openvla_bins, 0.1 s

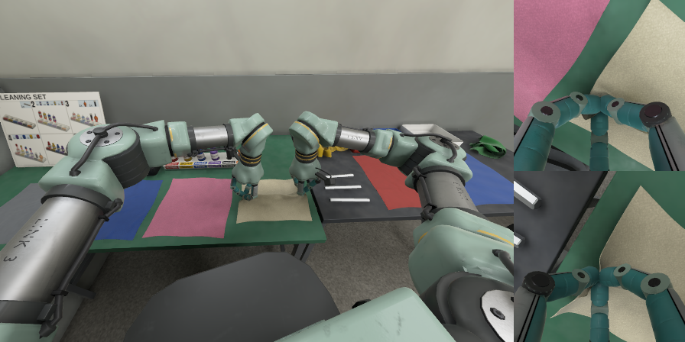R 161 66 597, 14 71 69, -99 17 2, 0, tips 0 -8 143, 6 4 143, -6 4 142. L -40 79 581, -14 73 67, 41 -57 71, 0, tips 0 7 145, 6 -2 143, -9 -5 144. Base. Head -17 43. Camera 507, 0 -73 -69

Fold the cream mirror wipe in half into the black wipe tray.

128 125 125 128 129 129 28 128 128 128 128 128 128 128 128 128 128 125 125 128 128 128 0 128 128 128 128 128 128 128 128 128 128 128 128 128 128
